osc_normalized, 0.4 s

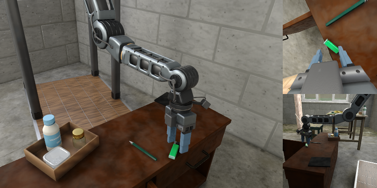R 884 103 40, 16 -5 -99, -99 4 -16, 56. Camera 1263 -293 528, -73 47 -50, 51 86 5

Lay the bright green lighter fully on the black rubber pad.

[-0.012, -0.019, -0.004, -0.231, 0.028, 0.394, 0.11]
